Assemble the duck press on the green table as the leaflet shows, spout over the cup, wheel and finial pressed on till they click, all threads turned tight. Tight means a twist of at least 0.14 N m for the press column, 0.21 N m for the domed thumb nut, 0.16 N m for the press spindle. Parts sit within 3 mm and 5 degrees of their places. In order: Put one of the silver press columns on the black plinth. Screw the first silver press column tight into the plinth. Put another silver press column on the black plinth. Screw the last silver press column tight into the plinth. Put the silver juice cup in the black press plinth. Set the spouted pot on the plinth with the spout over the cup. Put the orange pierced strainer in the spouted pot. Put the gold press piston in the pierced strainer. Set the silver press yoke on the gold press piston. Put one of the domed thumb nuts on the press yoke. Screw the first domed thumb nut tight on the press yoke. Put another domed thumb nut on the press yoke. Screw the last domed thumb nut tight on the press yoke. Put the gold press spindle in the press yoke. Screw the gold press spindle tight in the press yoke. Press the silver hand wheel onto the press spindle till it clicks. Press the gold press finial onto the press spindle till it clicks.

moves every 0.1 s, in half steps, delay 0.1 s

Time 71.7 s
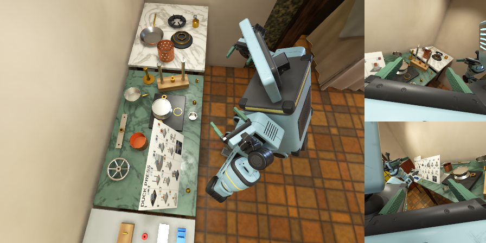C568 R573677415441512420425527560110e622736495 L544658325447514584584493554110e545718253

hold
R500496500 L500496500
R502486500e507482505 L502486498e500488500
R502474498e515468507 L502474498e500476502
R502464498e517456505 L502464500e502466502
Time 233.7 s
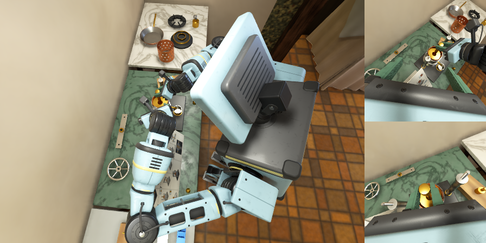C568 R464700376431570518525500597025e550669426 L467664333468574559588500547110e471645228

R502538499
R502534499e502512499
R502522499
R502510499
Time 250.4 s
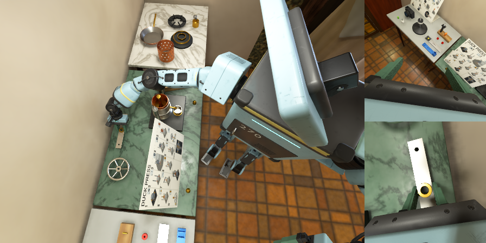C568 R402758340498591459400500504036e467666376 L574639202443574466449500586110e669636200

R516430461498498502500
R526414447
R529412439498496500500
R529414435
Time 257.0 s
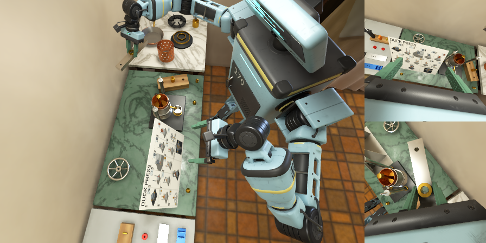C568 R432676429477591464415500553036e506644484 L507639292433574507510500599110e585636232

L504498502 B487469443
B489472448
B490476456
B493481466
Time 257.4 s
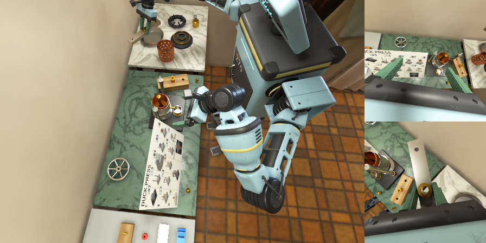C568 R445677471472591469425500566036e528644512 L496638323436574518527500596110e562636250

B495487477
B498494488
hold
hold
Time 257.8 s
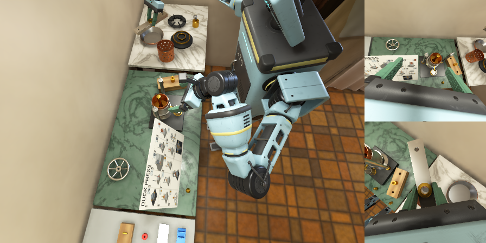C568 R452677485470591470429500571036e540644523 L494638334437574522533500595110e553636260

hold
R504492503
hold
hold
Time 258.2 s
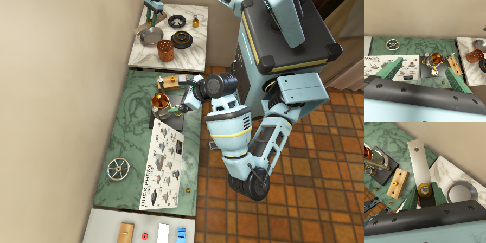C568 R451677484470591470429500571036e539644523 L494639333437574522532500595110e554636259

hold
R505492487500498500500
R506494471500494500500
R510496443500490502500
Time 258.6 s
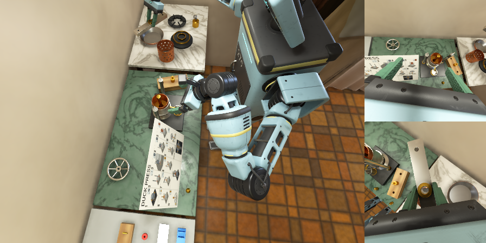C568 R452677482471591470429500570036e539644523 L494639333437574522532500595110e554636259

R515498419500486502500
R517500399500482500500
R516500393500480500500
R516500391498480500500
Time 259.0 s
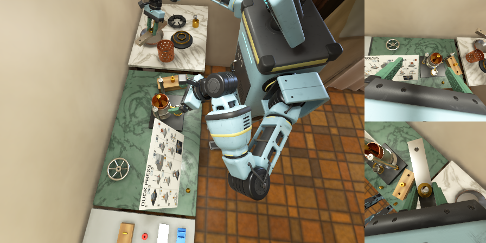C568 R454678463474591467421500561036e535646519 L494639333437574522532500595110e554636259

R518500393498480502500
R518500393500480502500
R518500393500480500500
R518500393498480500500
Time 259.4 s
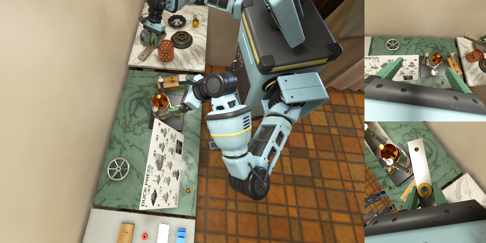C568 R457680439479591464413499549036e526648510 L494639333437574522532500595110e553636259

R518500393498482500500e461502443
R516502393500482502500e460500437
R516500393500480502500e461502433
R518504393498480500500e464504429
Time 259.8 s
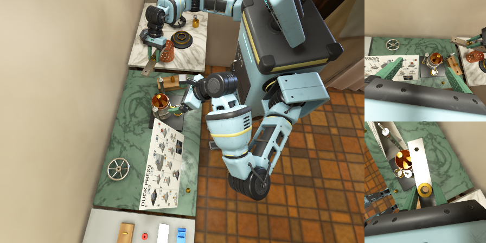C568 R460683416485591461407499535036e517650497 L494639333437574522532500595110e554636259

R518502395498480500500e466502426
R516500395500480502500e472500421
R518502395500482502500e476500417
R516502401498482502500e482500421
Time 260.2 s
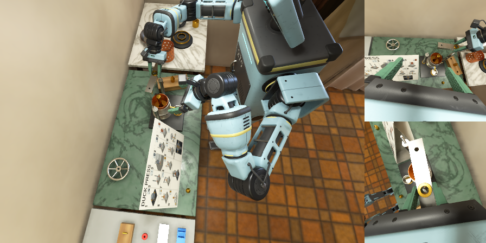C568 R464685389492591459402500519036e508651475 L494639333437574522532500595110e554636259

R514500413498484500500e486498428
R510500441498488500500e491498447
R507496465e496498469
R502494488500498502500e499498487
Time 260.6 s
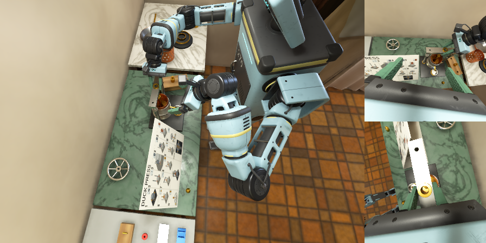C568 R466687374496591458401500510036e506651463 L494639333437574522532500595110e554636259

Re498496498
hold
hold
hold
hold
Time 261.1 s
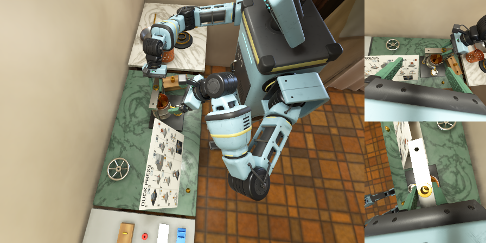C568 R466687374496591459400500510036e506651463 L494639333437574522532500595110e554636259

R504492501
hold
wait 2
R502492502
R501496504498500500500
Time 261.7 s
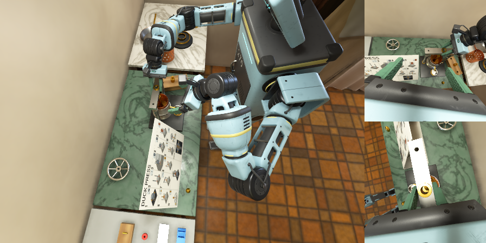C568 R466687374496591458400500510036e506651463 L494639333437574522532500595110e554636259

R501500504
R501502504
R502502502
R502502500
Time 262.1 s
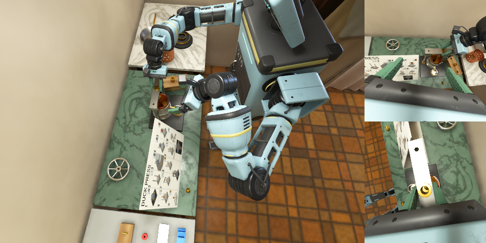C568 R466689375496591458400500510036e506652463 L494639333437574522532500595110e554636259

R502502500
R502502500
R502502502
R502502502
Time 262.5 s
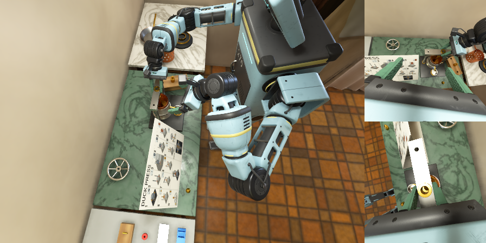C568 R466692374496591458400500510036e506654464 L494639333437574522532500595110e554636259

hold
R502494500
hold
hold
R500504502
